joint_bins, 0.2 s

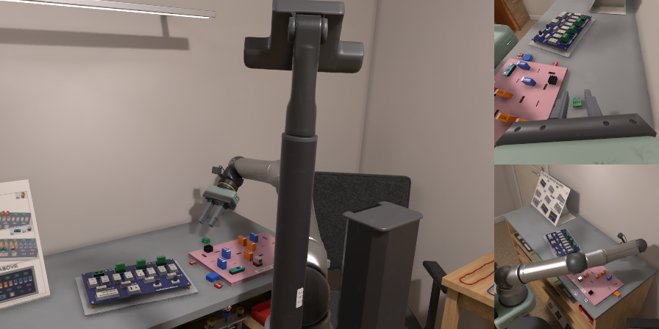R joints 45 68 53 48 -5 102 -116, 619 -157 72, -22 72 -66, 95 30 1, 30. Torso joints 439. Base. Camera -530 623 625, 75 -61 -25, -62 -78 4

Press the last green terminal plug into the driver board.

123 139 126 115 125 137 119 69 128 128 128 128
